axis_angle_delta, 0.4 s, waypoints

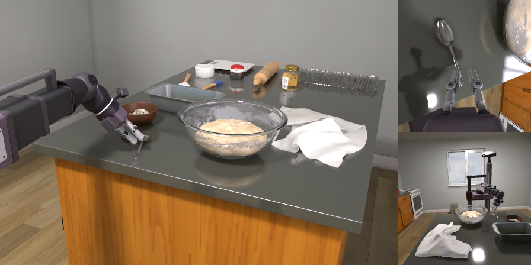R 776 20 958, 40 -50 -77, 4 -83 56, 14. Camera -75 -558 1393, 84 39 -38, 42 -91 1

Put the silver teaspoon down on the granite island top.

position: 0.1 0.0 2.7
